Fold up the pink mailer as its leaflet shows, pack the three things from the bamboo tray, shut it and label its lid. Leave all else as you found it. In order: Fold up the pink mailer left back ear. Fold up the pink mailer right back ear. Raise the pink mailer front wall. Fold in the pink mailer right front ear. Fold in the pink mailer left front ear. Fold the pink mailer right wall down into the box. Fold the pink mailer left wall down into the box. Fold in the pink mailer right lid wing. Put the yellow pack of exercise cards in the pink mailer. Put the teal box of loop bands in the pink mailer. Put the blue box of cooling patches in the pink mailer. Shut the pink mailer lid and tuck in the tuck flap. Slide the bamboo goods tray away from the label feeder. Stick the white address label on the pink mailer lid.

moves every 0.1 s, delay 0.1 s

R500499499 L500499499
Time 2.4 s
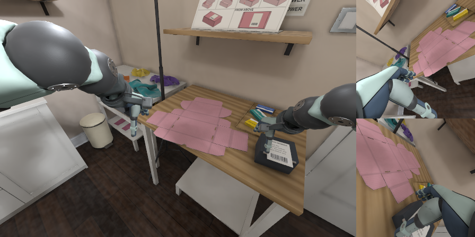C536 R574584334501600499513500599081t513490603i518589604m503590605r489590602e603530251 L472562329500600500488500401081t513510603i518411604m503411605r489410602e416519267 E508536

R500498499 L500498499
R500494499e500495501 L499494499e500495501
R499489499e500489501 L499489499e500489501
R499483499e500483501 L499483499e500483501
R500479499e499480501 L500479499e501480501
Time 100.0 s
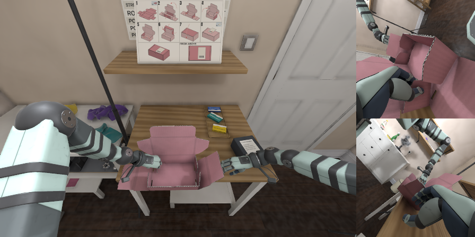C542 R555650324460592499408460499036t513515604i517564605m503564605r490565602e616573273 L471658336500594534400500500000t513465604i517454605m503458605r490462601e433549300 E500542

R462477499500500489500e490483511 Lr501503499
R459482498500500489500m501500500e486484516
R458485498501499490500
R463492499500500493500
R470499499500500496500
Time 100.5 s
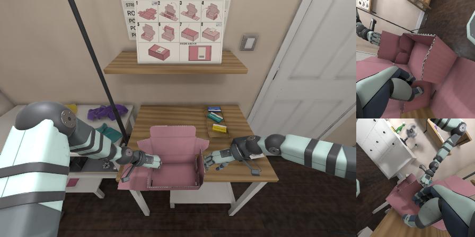C542 R536639323478597500403478498036t513515604i517564605m504563605r490565602e610564279 L471658336500594534400500500000t513465604i517454605m503458605r490463601e433549300 E500542

R475507499500500498500m499501500
R480514499
R486520499500500499500 Lt495474487m501505498r501504498
R491524499
R495527499
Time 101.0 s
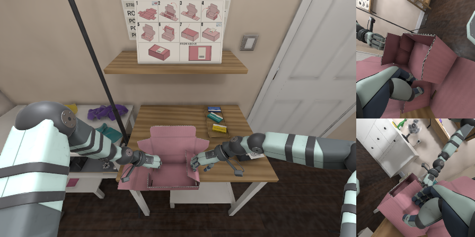C542 R525643323482598499402482498035t513515604i517562605m503563605r490565602e603564287 L472658336500594534400500500000t513465604i517454605m503458605r490463601e433549300 E500542

R498526499i501500500
R500519499
Rm500502502
hold
Rm500499501
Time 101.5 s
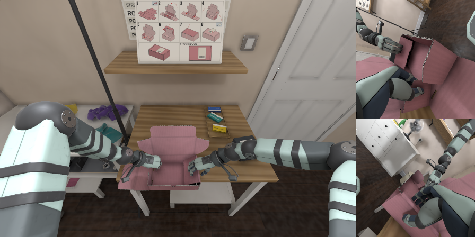C542 R523652323482598500402482498036t513515604i518564605m503565605r490564602e601569290 L472658336500594534400500500000t513465604i517454605m504458605r490463601e433549300 E500542

Rt500501500i499500500m500500501r500499500
R501507500500500497500t500505500r500495500
R501512500500500494500m500500499
R500514501500501493500m500499499r500495500
R501514501500501493500t500503500i500501500r500501500
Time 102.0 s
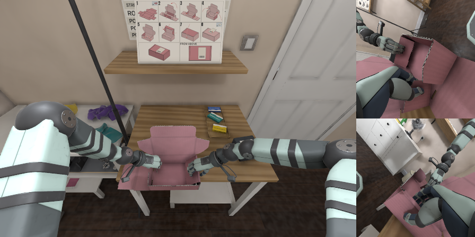C542 R523655324487599500401487498033t513520604i517565605m503565605r490562602e598569292 L472658336500594534400500500000t513465604i517454605m504458605r490463601e433549300 E500542

R501515500500501493500t500503500
R501514500499500493500e489504508
R503510500499500495500t500503500e493506505
R504505500t500503500m500500501r500499500e499504501
R505503500r500499500e500502500 Lt495475486r501505497
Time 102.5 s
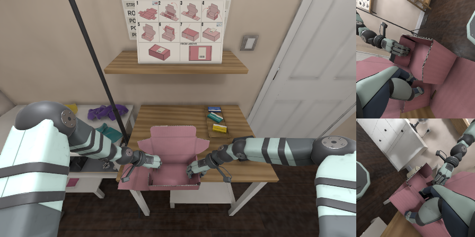C542 R523660324496600500400496498030t513523604i517566605m503566605r490564602e595570295 L472658336500594534400500500000t513465604i517454605m504458605r490463601e433549300 E500542

R505503499500501500500t500502500r500499500
R506503500t500502500i501500500r500499500
R506503500m500499499r500499500
R506503500500500500500t500502500r500499500
R505503499499500501500
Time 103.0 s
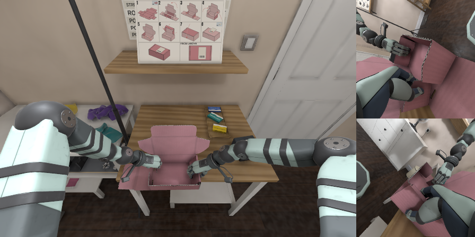C542 R524660324495600500400495499028t513526604i518567605m503567605r490565602e596570294 L472658336500594534400500500000t513465604i517454605m504458605r491462601e433548300 E500542

R505502499499500503500t499502500i499500500m500499500r500499500
R505501499500500505500m500499500r500499500
R505501499500500507500t500502500m500499500r500499500
R504501499500501507500t500502500m500499500r500499500
R504500499500501508500t500502500r500499500
